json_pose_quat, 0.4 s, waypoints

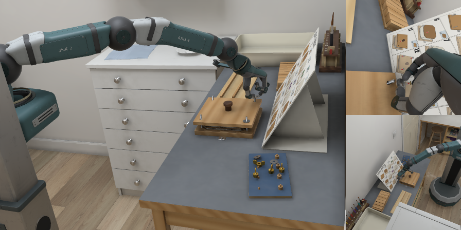R 577 -597 72, -7 -8 -99, 75 -66 0, 9, tips 17 30 107, 18 63 108, 6 45 65. Base. Camera -787 -853 711, 82 36 -44, 34 -93 -12
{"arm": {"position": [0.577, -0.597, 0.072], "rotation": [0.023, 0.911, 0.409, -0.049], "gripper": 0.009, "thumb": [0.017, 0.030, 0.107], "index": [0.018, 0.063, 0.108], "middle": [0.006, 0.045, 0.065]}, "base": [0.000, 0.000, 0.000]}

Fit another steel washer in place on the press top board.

{"arm": {"position": [0.583, -0.588, 0.070], "rotation": [0.022, 0.909, 0.413, -0.048], "gripper": 0.000, "thumb": [0.017, 0.033, 0.105], "index": [0.019, 0.057, 0.106]}}
